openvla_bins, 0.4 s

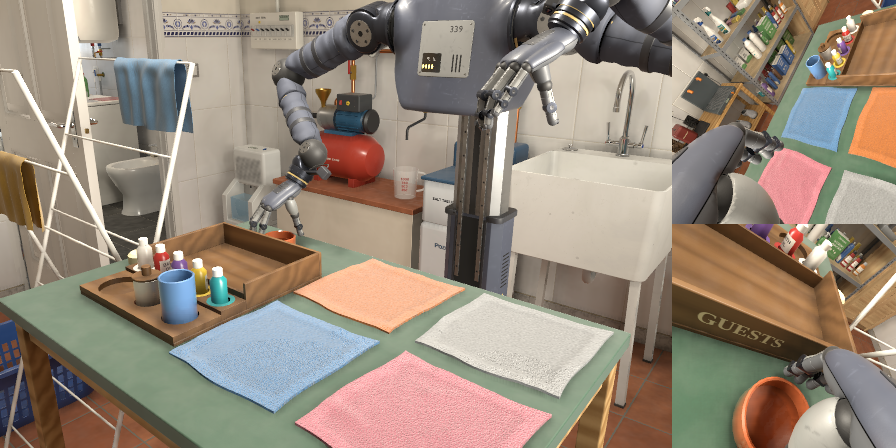R -142 29 1433, 1 95 32, -89 15 -43, 96, tips 15 -10 124, 21 104 125, 4 104 125, -13 105 122, -28 102 103. L 279 -161 878, 1 95 31, 98 -6 16, 96, tips 15 12 123, 21 -106 124, 4 -106 125, -13 -107 122, -28 -104 102. Base. Camera 507, -1 -95 -32

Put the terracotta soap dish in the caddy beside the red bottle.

128 130 128 128 128 128 213 128 138 128 128 117 129 128 118 128 128 119 128 128 120 132 128 128 128 128 128 128 255 128 128 128 128 128 128 128 128 128 128 128 128 128 128 128 128 128 128
